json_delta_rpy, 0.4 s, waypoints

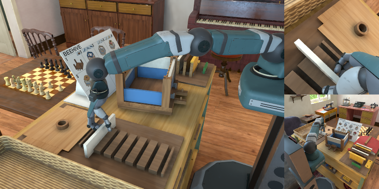R 573 443 66, -58 0 -81, 81 3 -58, 21, tips 16 41 124, 23 75 95, 5 78 102. Base. Camera 192 964 611, 35 -77 -53, -91 -42 0

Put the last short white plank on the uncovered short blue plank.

{"arm": {"position": {"x": 0.0, "y": -0.1, "z": 0.2}, "grip": 0.00, "thumb": {"thumb_x": 4.7, "thumb_y": 23.7, "thumb_z": -11.4}, "index": {"index_x": 0.0, "index_y": -0.5, "index_z": -0.1}, "middle": {"middle_x": 0.0, "middle_y": -0.6, "middle_z": 0.0}}, "base": {"forward": 0.1, "left": 0.0, "turn_left": 0.0}}
